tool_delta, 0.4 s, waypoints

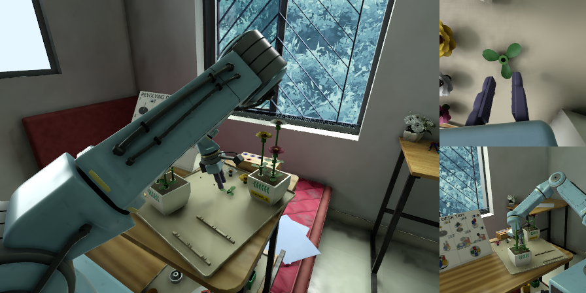R 4 409 629, 30 95 -7, -23 0 -97, 26. Camera 1232, 0 40 92, 100 0 0

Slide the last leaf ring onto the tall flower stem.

R493500521500500500500
